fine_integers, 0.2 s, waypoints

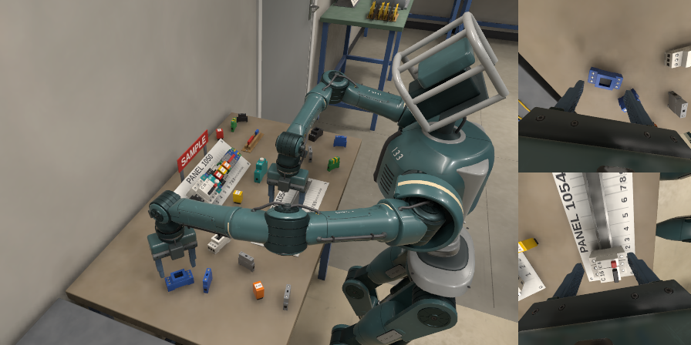R 396 76 101, 0 0 -100, -100 -4 0, 79. L 586 394 75, -1 1 -100, -68 -73 0, 72. Base. Camera 137 962 915, 29 -74 -61, -93 -37 1
39642,7596,10121,-22667,21747,-73,7908,58635,39419,7523,-29165,11555,127,7200,0,0,0

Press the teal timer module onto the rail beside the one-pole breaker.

41996,4606,12021,-24896,19147,-72,7908,58648,39383,7533,-29160,11555,131,7200,-13,2,-1
